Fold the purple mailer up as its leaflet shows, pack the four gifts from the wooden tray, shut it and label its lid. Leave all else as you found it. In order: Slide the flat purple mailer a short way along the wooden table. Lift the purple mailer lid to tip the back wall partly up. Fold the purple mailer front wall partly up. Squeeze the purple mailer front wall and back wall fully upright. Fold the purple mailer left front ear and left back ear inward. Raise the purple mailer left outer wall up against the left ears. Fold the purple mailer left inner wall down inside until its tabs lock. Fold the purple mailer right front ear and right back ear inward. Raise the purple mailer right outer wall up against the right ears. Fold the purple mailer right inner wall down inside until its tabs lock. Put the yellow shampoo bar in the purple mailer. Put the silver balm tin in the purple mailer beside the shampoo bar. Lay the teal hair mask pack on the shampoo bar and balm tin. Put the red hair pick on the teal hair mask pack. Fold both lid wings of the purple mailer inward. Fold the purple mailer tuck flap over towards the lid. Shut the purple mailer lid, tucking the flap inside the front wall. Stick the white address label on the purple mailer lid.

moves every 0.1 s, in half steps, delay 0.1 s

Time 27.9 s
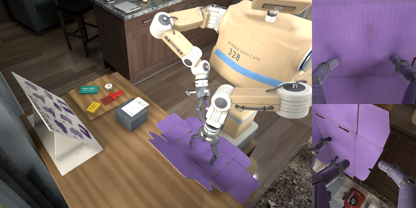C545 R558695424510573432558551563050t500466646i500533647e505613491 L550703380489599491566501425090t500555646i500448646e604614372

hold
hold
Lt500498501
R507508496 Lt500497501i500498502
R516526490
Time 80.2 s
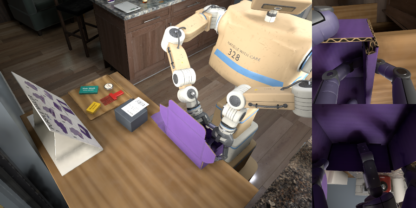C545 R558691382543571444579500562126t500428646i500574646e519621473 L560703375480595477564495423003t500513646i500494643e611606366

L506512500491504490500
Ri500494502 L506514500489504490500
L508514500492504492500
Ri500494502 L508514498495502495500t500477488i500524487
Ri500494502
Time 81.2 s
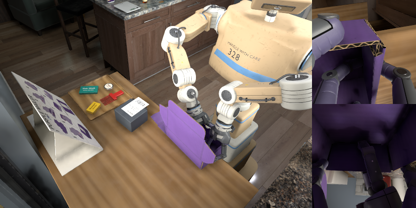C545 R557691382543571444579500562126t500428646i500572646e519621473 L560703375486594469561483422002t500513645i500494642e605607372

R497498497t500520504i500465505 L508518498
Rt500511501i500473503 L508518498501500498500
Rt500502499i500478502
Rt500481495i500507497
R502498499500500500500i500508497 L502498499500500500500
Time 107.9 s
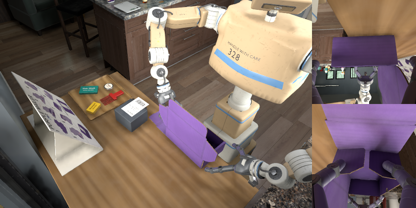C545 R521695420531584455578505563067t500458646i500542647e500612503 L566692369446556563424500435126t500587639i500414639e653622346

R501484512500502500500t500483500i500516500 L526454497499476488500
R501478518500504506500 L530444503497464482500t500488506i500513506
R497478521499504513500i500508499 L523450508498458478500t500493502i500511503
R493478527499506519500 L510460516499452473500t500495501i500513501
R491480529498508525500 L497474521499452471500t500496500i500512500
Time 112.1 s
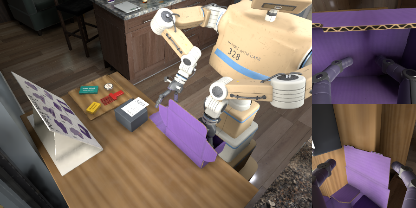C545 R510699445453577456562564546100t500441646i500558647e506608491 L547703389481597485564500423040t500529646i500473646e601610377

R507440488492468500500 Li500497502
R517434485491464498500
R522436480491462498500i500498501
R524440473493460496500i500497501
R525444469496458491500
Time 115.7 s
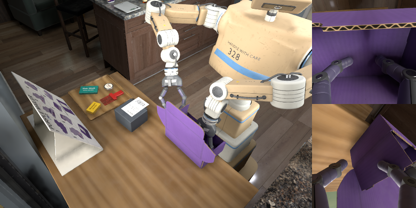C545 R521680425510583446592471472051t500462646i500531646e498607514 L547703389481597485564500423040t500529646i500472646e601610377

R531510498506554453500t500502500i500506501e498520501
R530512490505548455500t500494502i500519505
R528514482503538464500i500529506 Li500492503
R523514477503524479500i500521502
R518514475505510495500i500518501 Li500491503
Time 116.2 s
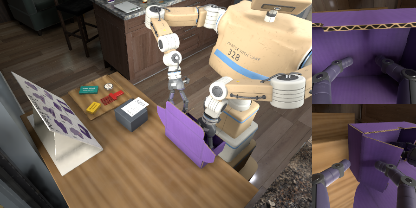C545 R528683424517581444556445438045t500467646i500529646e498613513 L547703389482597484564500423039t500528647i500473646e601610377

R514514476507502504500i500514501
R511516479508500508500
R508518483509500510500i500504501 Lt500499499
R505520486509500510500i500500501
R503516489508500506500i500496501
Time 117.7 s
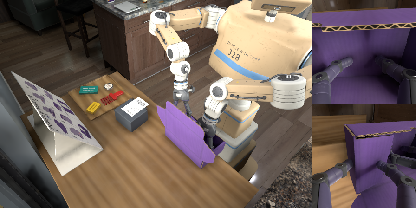C545 R530691417506590457560462429041t500471647i500529647e503612495 L547703389481597485564500423039t500528646i500472646e601611377

R501504496516500514500t500510498
R501504496516500514500t500509498i500494498
R500502494516500512500
R500502494514500513500
R498504494511500512500
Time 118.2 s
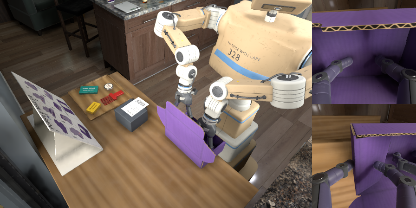C545 R529692417496596471563480425032t500475646i500525645e510608484 L547703389481597484564500423039t500528646i500472646e601611377

R499504496511500510500 Lt500501500
R497506497508500508500
Li500490503
hold
hold
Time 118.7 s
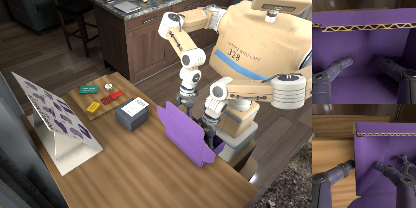C545 R529693417489597478564489424030t500477645i500524645e515607477 L547703389481597485564500423039t500528646i500472646e601611377

R496526499501500510500 Lt500501501
R493546498501500518500e520520474
R496540499500500515500
R497518503t500505499i500495499
Rt500506499i500494499
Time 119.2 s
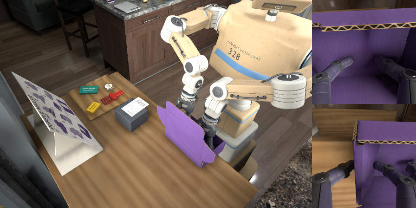C545 R527700416481596478565495424027t500479645i500523645e518610474 L547703389481597485564500423039t500528646i500472646e601610377

R499504504t500506499i500492499 Lt500502500
R499502504t500506499i500491498
R501502504498500501500t500507499i500490498 Li500489503
R499500504t500508498i500488497 Lt500502501
R499502504499500498500t500508497i500487496
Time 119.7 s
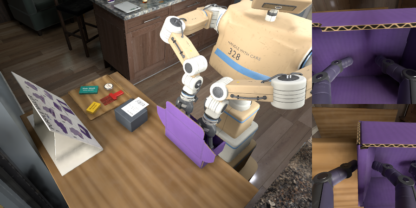C545 R526700417480595477565495424020t500484645i500520645e517610475 L547703389481597485564501423040t500528646i500472646e601610377

R499502504499500498500t500509497i500484495
Rt500510497i500483494
R498502507499500498500i500481494
Rt500511496i500480493
R498502507498500499500t500511495i500479492 Lt500503501
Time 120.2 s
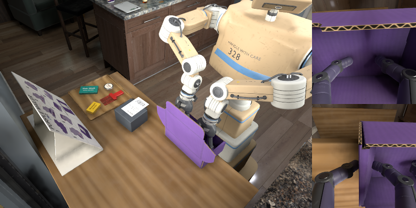C545 R526700417482595476565493424018t500486645i500520645e516610476 L547703389481597485564501423039t500528646i500472646e601610377

Rt500512495i500477491
hold
Rt500513495i500475490
Ri500474489
Rt500514494i500472488
hold
Rt500516493i500470487 Lt500504501
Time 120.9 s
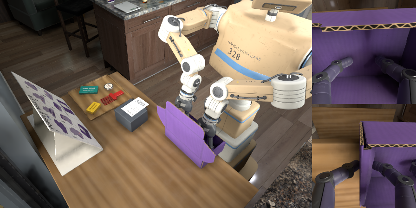C545 R526700417482595475565492424017t500486644i500520645e515611477 L547703389481597485564500423039t500528646i500472646e601610377

Rt500516492i500469486
Rt500517492i500468485
hold
R499500504
R501500502502500501500
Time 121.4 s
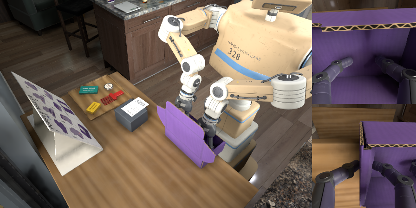C545 R526700417482595475565492424017t500487644i500520645e515611477 L547703389481597485564501423040t500528646i500472646e601610377

Li500488503
R499502504500500500500
hold
R498502507
Lt500504501
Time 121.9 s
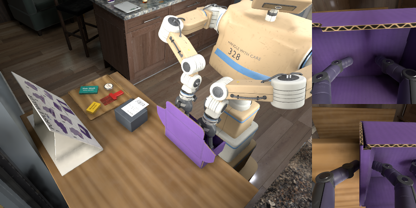C545 R526700417482595475565492424016t500487644i500519645e515611477 L547703389481597485564501423040t500528646i500472646e601610377

hold
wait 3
R498500507494500491500
R496500507484500486500 Lt500505501
R496500509479500483500
R498498507478500481500 Lt500505502
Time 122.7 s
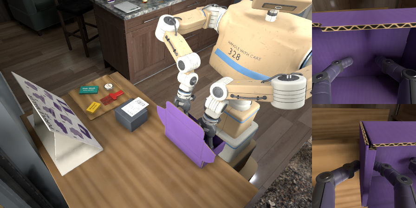C545 R526701418488594468564483425012t500488644i500517645e512612481 L547703389481597485564501423040t500528646i500472646e601610377

R500496506478500481500t500517492i500470484 Li500487503
R499494504479500483500
R501494502487500489500t500515494i500478489
R502494501t500516493i500474486
Ri500473485 Li500486503
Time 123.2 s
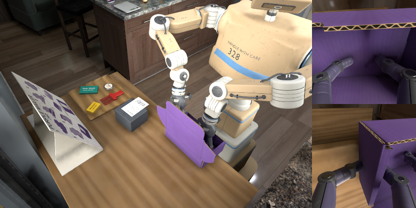C545 R525701419499589455560465429004t500492643i500512644e503617495 L546703389482597484564500423039t500529647i500473647e601610377

Lt500504501
Ri500473484
hold
R504496499502500501500
R505500497516500512500
R505502495529500525500e551468410 Li500485503
R506506492537500532500 Lt500504500
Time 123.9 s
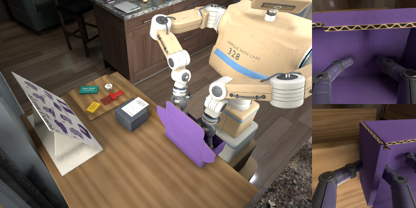C545 R525701418494592462562473427003t500492643i500512644e505616492 L546703389482597484564500423039t500529647i500473647e601610377

R506510492540500533500
R504514493540500535500
R505516495538500534500i500476487
R503516497524500521500t500518491i500478489 Lt500502501i500485503
R500514500510500508500
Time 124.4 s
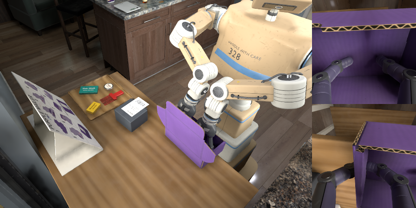C545 R526701418467594493564517425003t500489644i500508641e528611466 L547703389481597485564501423041t500530646i500472647e601610377

Lt500502501
hold
hold
R499516502492500492500
R497518503481500482500
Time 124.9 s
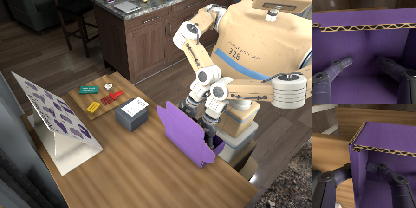C545 R526702417466594494564519425003t500489644i500508641e531611463 L547703389481597485564501423041t500529646i500471647e601610377

R495520505475500477500
R495520505476498479500 Li500486502
Lt500502500
R499518502494500493500
R501518502 Lt500501501
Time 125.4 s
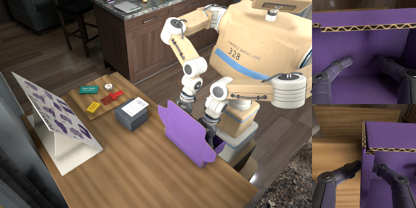C545 R525702418479595478565497424003t500490644i500509641e518612474 L547703389481597484564500423041t500529646i500472646e601610377

Lt500501500i500493502
Lt500496500i500504500
Lt500493499i500511498
L502510501t500490498i500514497
R501514502502500499500 L505492503
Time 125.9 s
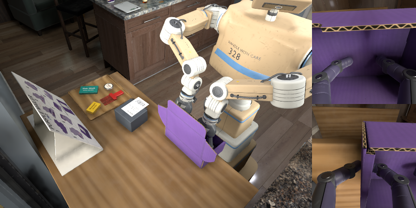C545 R525702418480595477565496424003t500490644i500509641e517612475 L547703389482597484564500423038t500529646i500475645e601610377

R501510502e503500497 L502468506t500493499i500506499e501498498
R501506502 L505428503t500506502i500489503e513452493
R498502501 L511406501501504502500t500508502
L513430501501506502500
L506472500500504500500
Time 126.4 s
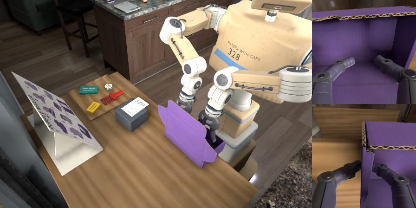C545 R525702417480596478565497424003t500490644i500509642e517611475 L548689389481597485563500422036t500527646i500474646e603602376

hold
hold
R502498501
hold
L502496501
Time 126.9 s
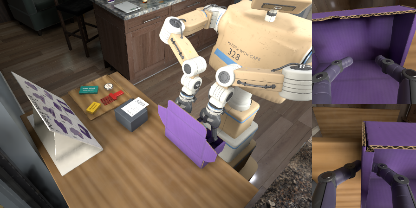C545 R525701417480596478565496424003t500490644i500510642e517611475 L548688389481597485562500422040t500528646i500472647e604600375

hold
hold
R488502495t500518491i500479490 L523462486497522505500
R476504486t500513494i500484494 L543428468494544510500
R464504472500498500500t500515492i500481491 L559428456493560512500
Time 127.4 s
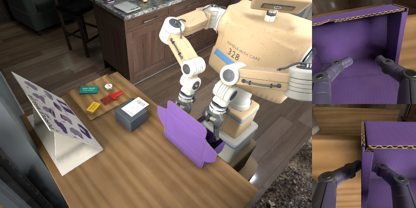C545 R523702416480596478565496424003t500490644i500510642e517611475 L551683387477596486554500416040t500528646i500472647e607598373

R455504462t500518491i500478490 L565444448491568513500
R447504456t500519490i500477488 L566454445489572513500
R448504458 L564460446491574513500
R456504466 L565468448491574513500e638510449
R465504476 L567472447490574515500e637518464
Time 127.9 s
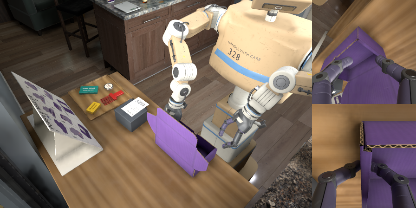C545 R512702406481596478566496425003t500490644i500510642e521613471 L567670373459591498494495400040t500528646i500472647e638592354

R481504491 L566478452489572513500
L564480452491572513500
L557482456491566513500
L544484464492554510500
L525490479495532505500
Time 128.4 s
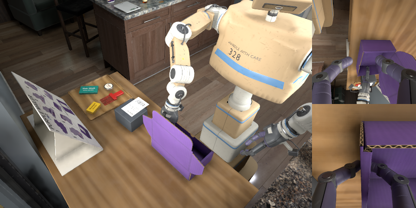C545 R509702403480596478566496425003t500490644i500510642e523614469 L583665361453586518439483422040t500528646i500472647e669598348

L509494496498512501500
hold
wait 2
L501498502
R501498504
hold
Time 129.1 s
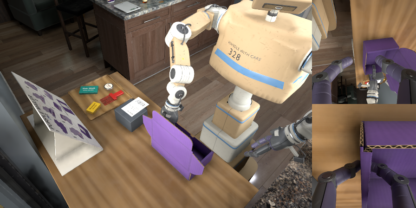C545 R509702403480596478566496425003t500490644i500510642e523614469 L585664359454586521432481429040t500528646i500472647e672599348

hold
R501498504
R501496504
hold
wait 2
Rt500513493i500483492 L509498527498496501500
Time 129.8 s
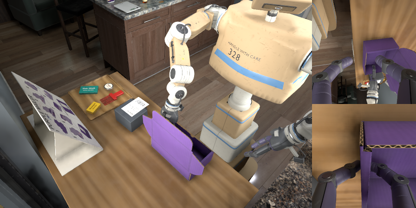C545 R509701403480596478566496425003t500490644i500510642e523614469 L585664359454586521432481429040t500528646i500472647e672599349

R502496506t500504498i500495498 L516498543498494501500
R502484508t500499500i500501500 L513496534500494500500
R501466510500498500500t500497500i500503500 L504496515
R498436517t500494500i500505501
R496414530498494501500t500479501i500522503
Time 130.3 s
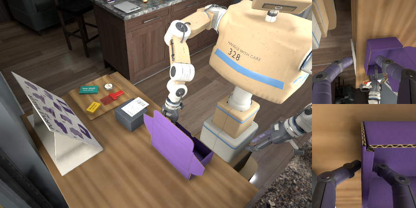C545 R509698404480596478566496425008t500487645i500512643e522612470 L587664365453586519435481426040t500528646i500472647e675599349

R475408560495486503500t500475501i500528503
R449416590493478506500i500521503
R425440607494474508500t500491500e429458624
R409468609495474505500e442476627
R396488606495478505500
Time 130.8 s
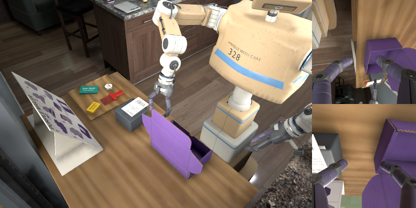C545 R499678420480593471576496435059t500462646i500538646e507598492 L587664365453586520435481426040t500528646i500472647e675599349

R390496601495482505500
R390500599495484505500
R390502601497484505500
R392504601497484505500
R391508603495482505500e498514565
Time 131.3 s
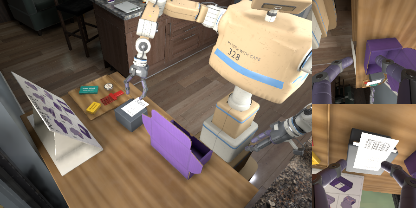C545 R471677446481591463586497450060t500461646i500538647e499600523 L587664365453586520435481426040t500528646i500472647e675599349

R398512601495482505500
R404514598495484505500
R421516585495486505500
R440514570497490505500
R467506540499494504500
